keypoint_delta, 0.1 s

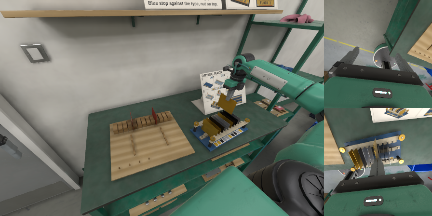R 384 403 599, 0 100 0, 89 0 46, 0. L -508 360 186, 0 100 0, 85 0 53, 110. Base. Head -32 38. Camera 624, 0 62 78, 100 0 0

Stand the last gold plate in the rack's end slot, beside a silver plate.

R553504503501501499501501499 L500500500 B500500500
